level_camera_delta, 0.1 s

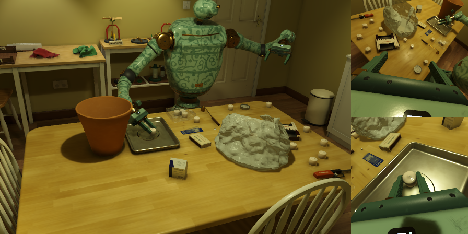R -94 766 1433, 75 54 -38, -44 -1 -90, 35. L 630 490 1858, -46 58 -67, -83 -1 56, 110. Base. Camera 810, 2 43 90, 100 -4 0

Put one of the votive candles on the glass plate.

R500506500500500500490 L500500500 B500500500
